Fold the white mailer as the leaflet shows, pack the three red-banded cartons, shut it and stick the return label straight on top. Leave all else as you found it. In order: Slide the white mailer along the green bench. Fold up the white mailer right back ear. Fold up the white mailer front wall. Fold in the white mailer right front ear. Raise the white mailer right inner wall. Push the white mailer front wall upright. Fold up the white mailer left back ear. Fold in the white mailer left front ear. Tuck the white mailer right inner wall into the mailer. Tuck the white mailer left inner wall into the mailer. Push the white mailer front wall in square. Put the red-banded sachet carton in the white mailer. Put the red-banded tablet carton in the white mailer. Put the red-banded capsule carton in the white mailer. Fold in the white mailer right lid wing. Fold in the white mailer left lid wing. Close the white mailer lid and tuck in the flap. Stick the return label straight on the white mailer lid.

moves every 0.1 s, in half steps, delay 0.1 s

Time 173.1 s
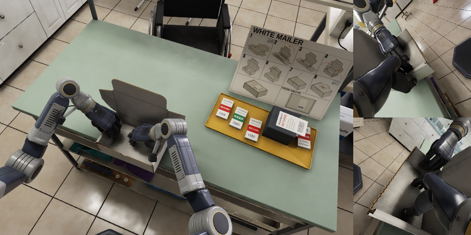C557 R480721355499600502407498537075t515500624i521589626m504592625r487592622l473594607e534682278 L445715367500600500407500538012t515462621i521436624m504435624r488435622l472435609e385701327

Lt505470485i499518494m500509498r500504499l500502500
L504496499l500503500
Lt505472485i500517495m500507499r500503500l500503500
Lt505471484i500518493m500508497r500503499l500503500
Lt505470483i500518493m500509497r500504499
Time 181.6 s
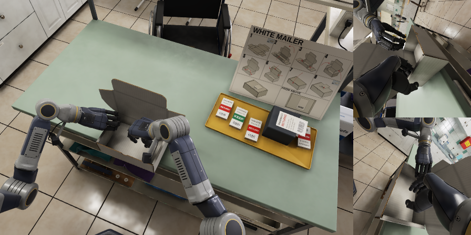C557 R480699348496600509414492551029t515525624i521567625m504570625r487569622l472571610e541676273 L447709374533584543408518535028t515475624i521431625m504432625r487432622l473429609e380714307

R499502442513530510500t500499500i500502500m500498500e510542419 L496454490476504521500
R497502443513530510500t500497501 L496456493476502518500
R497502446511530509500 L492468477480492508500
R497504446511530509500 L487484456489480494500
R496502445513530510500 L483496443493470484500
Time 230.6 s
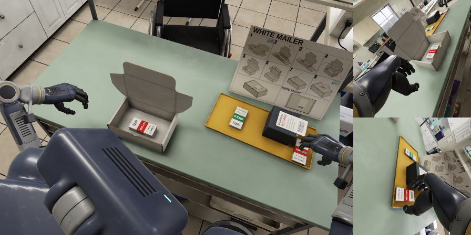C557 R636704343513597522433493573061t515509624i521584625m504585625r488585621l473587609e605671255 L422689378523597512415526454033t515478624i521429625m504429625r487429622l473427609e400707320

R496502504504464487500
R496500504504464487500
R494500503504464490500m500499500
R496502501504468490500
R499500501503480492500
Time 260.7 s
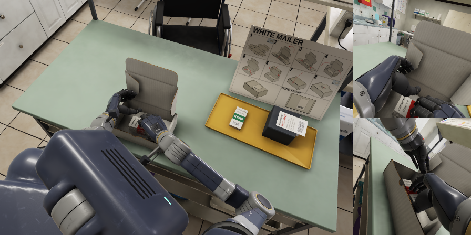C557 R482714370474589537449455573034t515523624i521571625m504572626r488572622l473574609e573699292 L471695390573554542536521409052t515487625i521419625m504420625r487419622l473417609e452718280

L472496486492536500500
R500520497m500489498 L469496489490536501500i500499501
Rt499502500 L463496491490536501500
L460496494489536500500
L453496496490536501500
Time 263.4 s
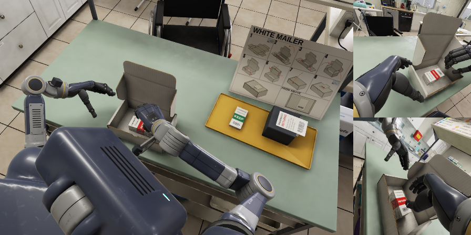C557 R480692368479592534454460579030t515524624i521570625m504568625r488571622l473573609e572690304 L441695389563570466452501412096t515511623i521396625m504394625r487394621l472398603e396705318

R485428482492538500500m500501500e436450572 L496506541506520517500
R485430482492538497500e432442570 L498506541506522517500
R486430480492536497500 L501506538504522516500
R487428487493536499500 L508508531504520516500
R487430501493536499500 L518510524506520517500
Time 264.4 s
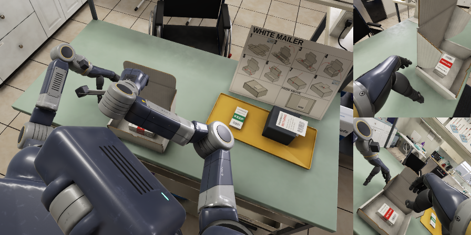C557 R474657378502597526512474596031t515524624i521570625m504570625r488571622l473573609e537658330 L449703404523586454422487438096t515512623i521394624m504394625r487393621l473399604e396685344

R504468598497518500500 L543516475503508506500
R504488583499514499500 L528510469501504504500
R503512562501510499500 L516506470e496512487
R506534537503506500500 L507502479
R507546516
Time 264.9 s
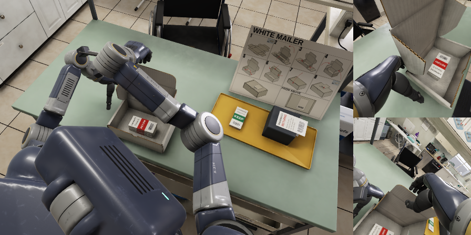C557 R475655400506597522525477594031t515524624i521570625m504570625r488571622l473573609e527647331 L456706398516587454420484443096t515512623i521394624m504394625r487393621l473399604e398688344

R506534503
hold
hold
hold
R501500499
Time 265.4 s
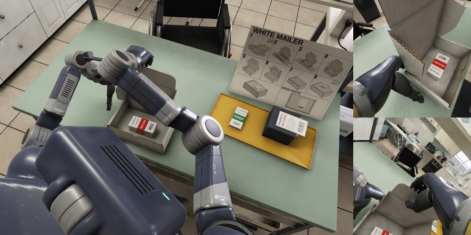C557 R475660401505597523525477594031t515524624i521570625m504570625r488571622l473573609e528652331 L457706398516587453420484443096t515512623i521394624m504394625r487393621l473399604e397688344

hold
hold
R501498496
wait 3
Rt500504500i500496500m500495500r500494500l500495500 L500498497
hold
Ri500496500m500495500r500494500l500495500
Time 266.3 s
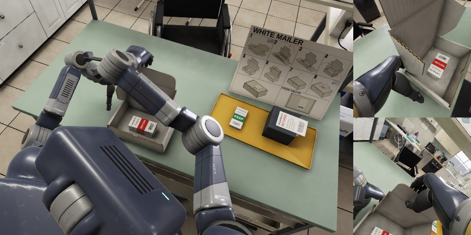C557 R475660401505597523525477594029t515525624i521569625m504569625r488569622l473572609e528652331 L457706398516587453420484442096t515512623i521394624m504394625r487393621l473399604e397688344

Rt500503500i500496500m500495500r500494500l500495500
Rt500503500i500496500m500495500r500494500l500495500
Rt500503500i500495500m500495500r500494500l500495500
Rt500503500i500495500m500495500r500494500l500495500
Rt500504500i500495500m500495500r500494500l500495500
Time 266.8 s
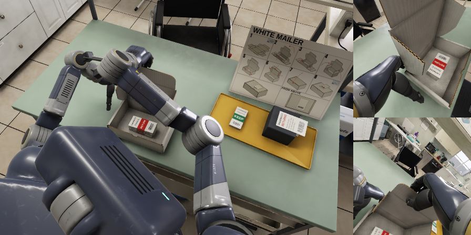C557 R475660401505597523525477594016t515530624i521562625m504560625r488559622l473563609e528652331 L456706398516587453420484442096t515512623i521394624m504394625r487393621l473399604e397688344

Rt500504500i500495500m500495500r500494500l500495500
Rt500504500i500495500m500495500l500494500
Rt500504500i500495500m500495500l500495500
Rt500504500i500495500
Rt500505500i500496500
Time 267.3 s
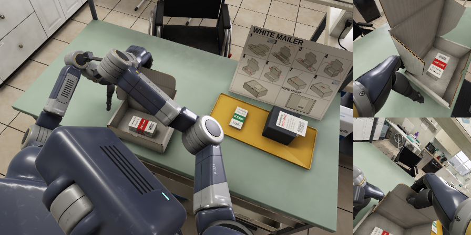C557 R475660401505597523525477594003t515536624i521554626m504552626r488551622l472555609e528652331 L456706398516587453420484442096t515512623i521394624m504394625r487393621l473399604e397688344

Rt500510497i500495498m500497498r500496500l500495500
Rt502520492i499490495m501494497
Rt503528486i499485492m501492495
Rr501494497l501497499
Rt503528487i497485493m500491496
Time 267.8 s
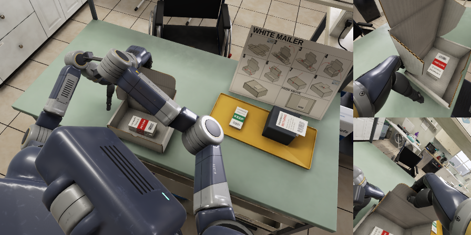C557 R475660401506597523525477594000t516538624i523552625m504550625r487549623l472550610e528652331 L456706398517587453420484442096t515512623i521394624m504394625r487393621l473399604e397688344

Rt501528487 L501498496
Ri494485493m501493497
Rm502493496l501499499
hold
hold
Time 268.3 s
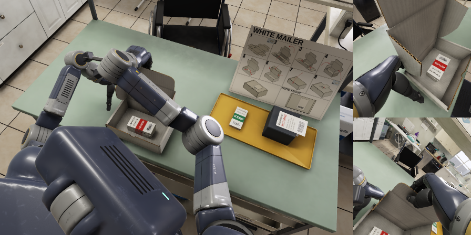C557 R475660401505597523525477594000t517538624i525551625m504549625r488548622l473549609e528652331 L457706398516587453420484442096t515512623i521394624m504394625r487393621l473399604e397688343

R503496494
hold
Ri494483492l501500500
hold
hold
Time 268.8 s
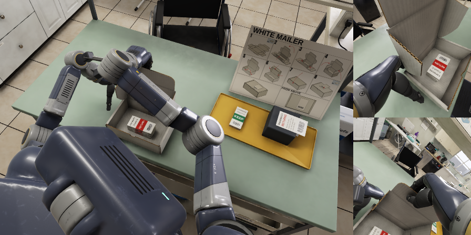C557 R475660401505597523525477594000t517538624i522551625m505549625r488548622l473549609e529652331 L457706398517587453420484442096t515512623i521394624m504394625r487393621l473399604e397689343

R499492490514500494500i499485493
R497488483528500492500
R496488479533500490500e517510500
R494492480534502489500
R494494480535502490500l499500500
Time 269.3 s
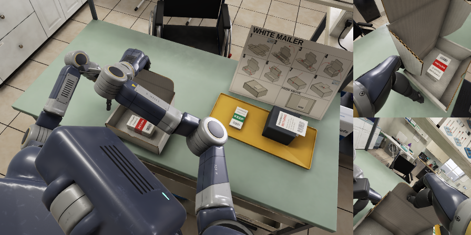C557 R475658399511590541523457588000t516538624i519552625m505549625r488547622l474549609e532654331 L457706398517587453420484442096t515512623i521394624m504394625r487393621l473399604e397688344

R494500480534500492500 Li499501500
R496502482534500492500
R496504482534500492500
R494508477535500490500 Li501502501
R492514475535502490500e503516497
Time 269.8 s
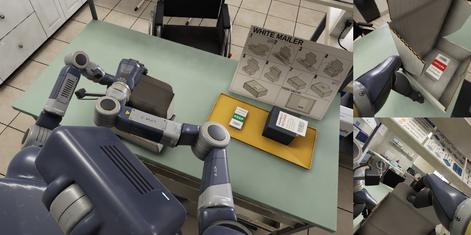C557 R473659395518572567518431570000t516538624i519552625m505549625r488547622l473550609e535659330 L457706398517587453420484442096t515512623i520393623m504394625r487393621l473399604e397688343

R490518473535502490500e500514497
R492522472534500492500e499520496 Li501503501
R492530472534500492500e497524494
R493538473533502493500e493528493 Li501502501
R496546479533502493500e487528493
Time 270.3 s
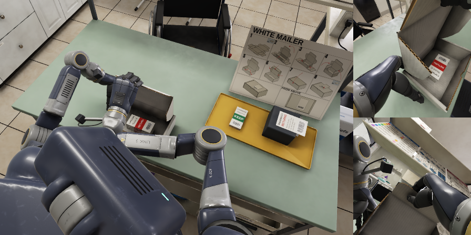C557 R470663388523546586511411545000t516539624i519552625m505550625r487549622l472551610e535664329 L456706398517587453420484442096t515512623i521394624m504394625r487393621l473398604e397688343

R499548484533502493500
R503548492531502492500t501526488r501493496l501497499
R506546500533500493500
R508542506533500493500 L501498499
R508538509530502493500
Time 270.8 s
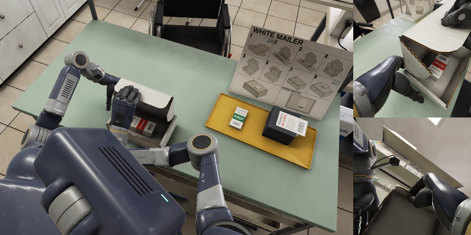C557 R469672386525514596503401514000t515538624i519551625m505551625r486550622l473549609e532670327 L456706398517587454420485442096t515512623i521394624m504394625r487393621l473398604e397688344

R508528506517502497500
L501498499500502503500
L504492501496504513500
R504514499 L508486506490508527500
R499518482e500526489 L510484507487510532500
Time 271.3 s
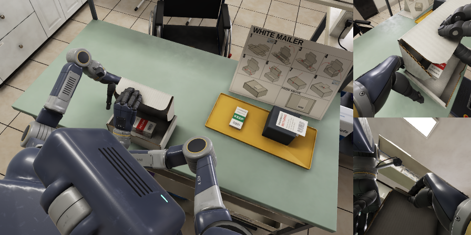C557 R469674386526501597500400501000t515538624i519551625m505552625r486551622l473549609e529673326 L457705398510587451420478445096t515512623i521394624m504394625r487393621l473398604e398686346

R492524463e499542482 L511484506487510532500
R487528453e494544477 L511486506487512532500
R489532452t504528486r502494498e493544476 L513486507486512531500e538436547
R490536456e492546475 L514488509486512531500e537426545
R492538460e492546472 L513490510486512531500e544426541
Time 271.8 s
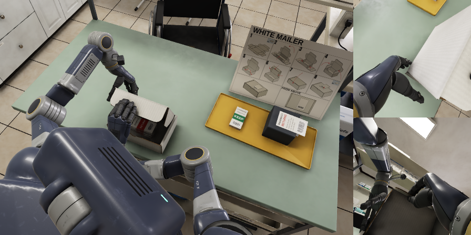C557 R465678375526501597500400501000t515538624i519551625m505552625r487552622l473549609e528681322 L458701400478577440426447458096t515512623i521394624m504394625r487393621l473398604e406671360

R492542463e489546469 L513490507486506531500e556442534
R490544465e489546466 L514492506483498531500e566460527
R490546467e487544465 L514494503484492530500e569470522
R492544472e489538466 L513494501484486527500e561474516
R496530484e494524477 L508496497486476517500e535484507
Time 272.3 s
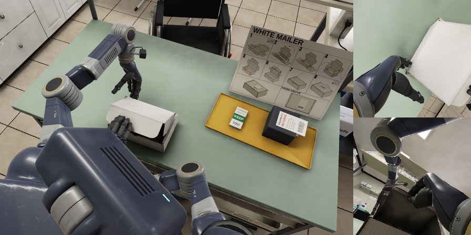C557 R461687364526502597500400502000t515538624i519551625m505551625r487551623l473549609e524693314 L461698402459558429445422468096t515512623i521394624m504394625r487393621l473398604e422656368

R503514497 L504498496491470508500e507492501
L503498494493466504500
L503498494493464504500
L504500493494464503500
L504500493497464503500
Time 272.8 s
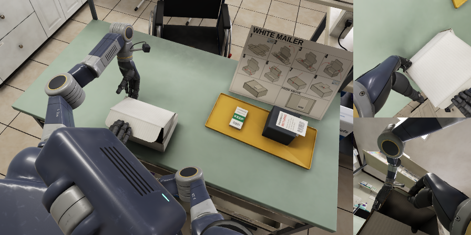C557 R461690363526502597500400502000t515538624i519550625m505551625r487551622l473549609e524696311 L463697401480548415462416461096t515512623i521395624m504393625r487393621l473398604e424654369

L504500493500464500500i501501500
L506500494501466499500i500499500
L504500490510470499500
L503500486518478499500e442514479
R503504503 L501502482525488497500m501501500r501501501e441512474
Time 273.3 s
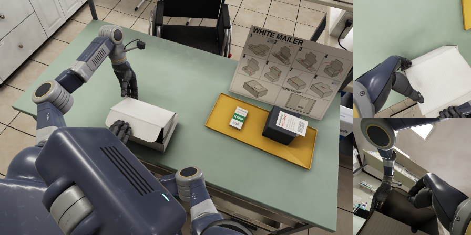C557 R461690363526502597500400502000t515538624i519550625m505551625r487551622l473549609e524696311 L465698400507553416476419447096t515512623i521395624m504393625r487392621l473398604e414659366

L499504479531496497500
L497504477535502496500r500503501
L497504477533506496500m500502501
L499502484518506499500
Lr500504501
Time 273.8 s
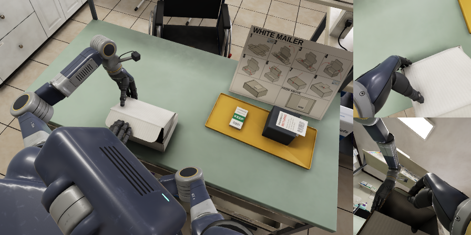C557 R461690363526502597500400502000t515538624i519550625m505551625r487551622l473549609e523696311 L465700396510575435474439425096t515512623i521395624m504392625r487391621l473398604e398664358

Lr500505502
hold
Rt503522491i500490495m500494497r501496498 Lm500503500r500505502
Rt501508498i500496499m500498499r500499499
Rt500499500i500501500m500501500r500501500l500501500 Lm499504500r500506501
Rt500498500i500502500m500502500r500502500l500503500
Rt500497500i500503500m500503500r500503500l500504500
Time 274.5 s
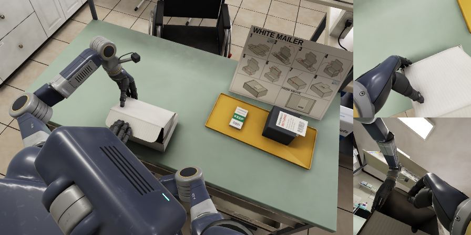C557 R461690363526502597501400502000t514536624i519551625m505552625r487552622l473549609e523696311 L465700396509576435474439425096t515512623i521395624m504393625r487392622l473398603e397664357

Rt500497499i500504500m500504500r500504500l500505500
R503502500t501489500i501515500m500514501r500513500l499514500 L501498496500500500500r501504501
Rt501488500i501521500m500521500r501516499l499518501 Lm501501501
Rt501492500i502517499m499515499r501510499 Lt500498501m501500501r501502501
Rt500497500i501506500m499505499r500507499l500509500 Lm500498500
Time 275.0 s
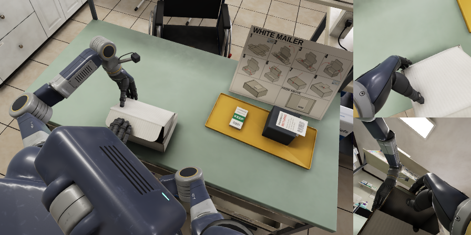C557 R461691363526503597501400503026t515526624i519566625m505567626r487565622l472564609e523696311 L465700396509576435474439425096t515514622i521395624m504396625r488396622l473398603e397664357

Ri501499500m499498500r500503500 Lr500499500
Ri500497501 Lt500497501
Lr500499500
Lt500497501r499498499
R500498494497500500500 Ll499498499
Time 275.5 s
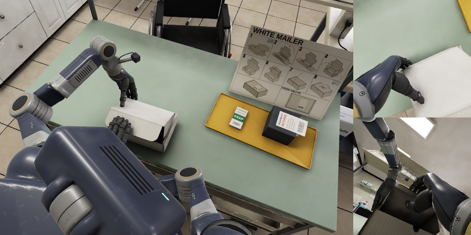C557 R461691363526503596501400503034t515523624i521571625m504571625r488571622l472573609e523696311 L465700396509575435474439425096t515513623i521395624m504394625r488395622l473398603e397664357

R494498480484500504500e503518486 L500500497504500499500t500496501
R490498467472498508500e502534467 L500502494507502499500r500499500
R486498460466498511500e495538458 L500502492508502500500
R486496460466498514500e486536455 L499502493508500500500
R486498466470498518500e480532455 Lt499497501
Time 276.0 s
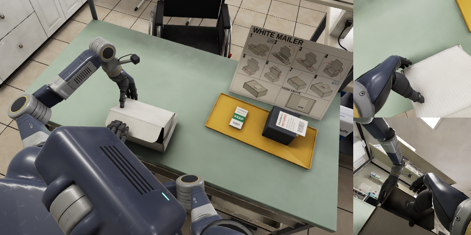C557 R459691358525523594506403522034t515523624i521571625m504571625r488571622l472573609e523702305 L464700395509578438473442423096t516512623i521395624m504394625r487393622l472396602e396665356

R489498472473498524500e478526457 L501500496501500499500
R489498477477496528500e479522459
R489498477480496531500e479518462
R489500477480496531500e480510474
R490500479480496531500
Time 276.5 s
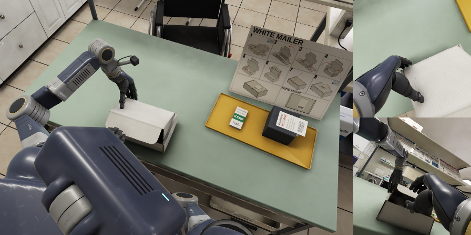C557 R455692350513550585527415546033t515523624i521571625m504571625r488571622l472573609e517709293 L464700395509579439473443423096t515512623i521395624m504394625r487393622l472396602e395665355

R490500482480496531500
R492502483479496530500
R496504487476494527500
R500506492473490524500 Lt499498500
R501510496472488520500
